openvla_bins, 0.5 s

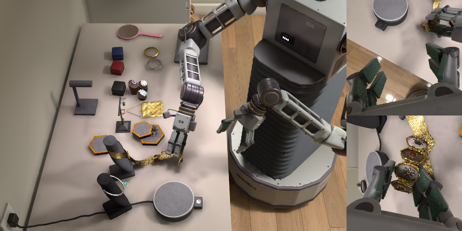R 6 136 1688, -28 96 6, 25 1 97, 47. L 210 86 1575, -48 71 52, -64 -68 35, 89. Camera 1432, -2 -65 -76

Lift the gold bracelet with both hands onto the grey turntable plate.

161 131 132 83 103 101 87 88 146 135 150 114 71 190
